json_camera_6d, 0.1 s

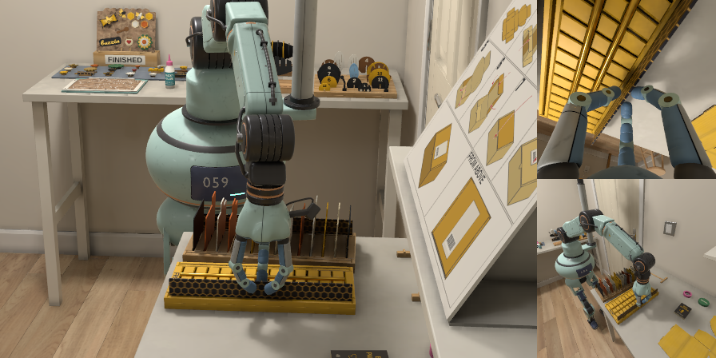R -12 171 1439, -4 93 36, -6 36 -93, 18, tips 0 -18 147, 14 8 147, -14 9 146. Base. Camera 689, 1 -94 -33
{"arm": {"position": [-0.012, 0.171, 1.439], "rotation": [0.997, 0.062, -0.042, -0.062, 0.356, -0.933], "gripper": 0.018, "thumb": [0.000, -0.018, 0.147], "index": [0.014, 0.008, 0.147], "middle": [-0.014, 0.009, 0.146]}, "base": [0.000, 0.000, 0.000]}

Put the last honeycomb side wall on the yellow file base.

{"arm": {"position": [-0.011, 0.145, 1.431], "rotation": [0.998, 0.060, -0.034, -0.053, 0.364, -0.930], "gripper": 0.019, "thumb": [0.000, -0.018, 0.147], "index": [0.015, 0.008, 0.146], "middle": [-0.015, 0.009, 0.146]}, "base": [0.000, 0.000, 0.000]}
